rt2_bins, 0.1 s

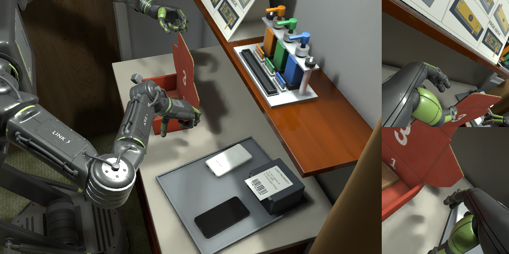R 478 -139 918, 1 1 -100, 97 23 1, 90, tips 15 -6 124, 24 99 126, 6 99 125, -10 40 66, -21 39 60. L 563 200 1043, -2 -97 -25, -100 2 1, 34, tips 15 -22 124, 23 -71 125, 6 -72 126, -10 -40 66, -22 -39 59. Base. Camera 262 -930 1781, 21 66 -72, 96 -29 1

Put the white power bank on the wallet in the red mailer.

0 134 123 126 127 128 109 17 128 128 128 128 128 128 128 128 128 128 128 128 128 128 128 128 128 128 128 128 128 164 128 128 128 128 128 128 128 128 128 128 128 128 128 128 128 128 128 128
